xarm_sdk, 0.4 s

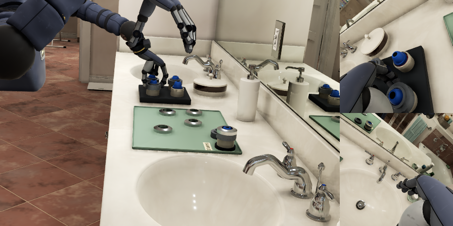R 390 -420 335, 0 0 -100, 98 -20 0, 96, tips 15 -12 123, 21 106 124, 4 106 125, -13 107 122, -28 104 102. L 513 316 63, -1 1 -100, -95 -32 1, 51, tips 15 -14 125, 23 -79 125, 6 -79 125, -10 -40 63, -21 -39 56. Base. Camera 202 -1426 497, 21 93 -29, 98 -19 8
right.set_servo_cartesian([390.4, -419.8, 335.3, -179.8, 0.0, 78.6])
right.set_gripper_position(850)
right.move_thumb(15.0, -12.0, 123.1)
right.move_index(21.1, 105.6, 124.2)
right.move_middle(4.0, 106.3, 125.3)
right.move_ring(-12.5, 106.7, 121.6)
right.move_little(-28.1, 104.4, 102.2)
left.set_servo_cartesian([512.6, 316.3, 62.8, 179.4, 0.6, -71.4])
left.set_gripper_position(449)
left.move_thumb(15.3, -13.6, 124.5)
left.move_index(23.4, -79.3, 125.2)
left.move_middle(6.4, -79.4, 124.9)
left.move_ring(-9.6, -39.9, 63.3)
left.move_little(-20.9, -39.2, 56.4)
base.move(0.0, 0.0, 0.0)

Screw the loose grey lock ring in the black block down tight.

right.set_servo_cartesian([390.7, -419.8, 335.1, -179.8, 0.0, 78.6])
left.set_servo_cartesian([513.4, 316.2, 62.6, 179.7, -0.1, -110.2])
left.set_gripper_position(319)
left.move_thumb(15.5, -29.3, 122.6)
left.move_index(22.8, -71.3, 124.5)
left.move_middle(6.4, -72.3, 124.2)
left.move_ring(-9.5, -40.0, 58.5)
left.move_little(-20.8, -39.4, 54.0)
base.move(-0.1, 0.0, 0.0)
